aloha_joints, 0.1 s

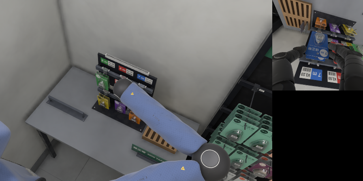R joints 124 48 -113 129 -71 -12 68, 738 -236 368, 54 1 -84, -15 99 -8, 69, tips 0 -47 176, 15 42 176, -15 47 177. Torso joints 631. Base. Camera 31 -493 1533, 53 20 -82, 45 -89 8
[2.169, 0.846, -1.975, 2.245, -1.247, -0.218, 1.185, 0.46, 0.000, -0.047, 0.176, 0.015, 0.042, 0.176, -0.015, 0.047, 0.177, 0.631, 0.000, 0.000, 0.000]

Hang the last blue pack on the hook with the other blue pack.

[2.153, 0.841, -1.974, 2.217, -1.237, -0.226, 1.163, 0.36, 0.000, -0.044, 0.176, 0.015, 0.042, 0.177, -0.015, 0.043, 0.177, 0.631, 0.000, 0.000, 0.000]
